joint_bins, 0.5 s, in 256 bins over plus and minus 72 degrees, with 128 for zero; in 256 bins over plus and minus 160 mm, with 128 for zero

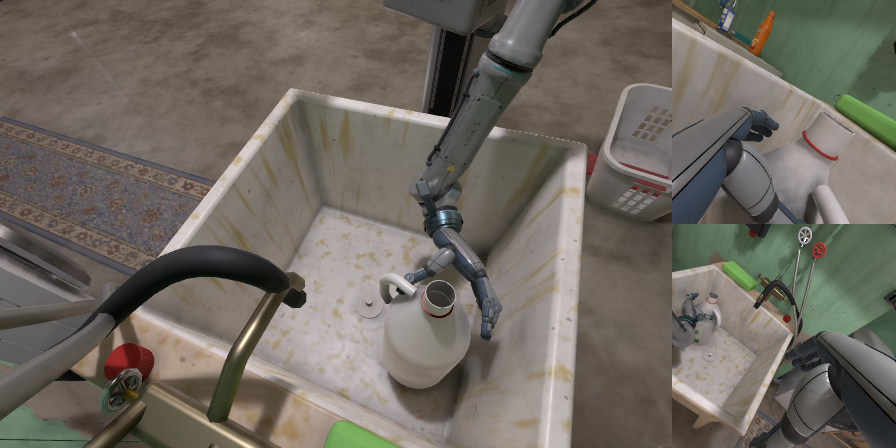R joints 145 34 85 98 83 99 -165, 432 0 666, 0 0 -100, 92 39 0, 93, tips 15 -10 122, 21 103 119, 4 105 123, -13 105 119, -28 101 98. L joints 113 25 5 93 7 84 29, 641 452 265, 94 20 -29, 18 -98 -10, 93, tips 15 20 117, 21 -113 113, 4 -116 117, -12 -116 113, -29 -111 91. Torso joints 660. Camera 844 496 780, -33 -45 -83, -71 70 -10

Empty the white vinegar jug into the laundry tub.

128 128 128 128 128 128 128 255 128 128 128 128 128 128 128 128 128 128 128 128 128 128 128 122 128 132 117 131 122 125 255 128 128 128 128 128 128 128 128 128 128 128 128 128 128 128 128
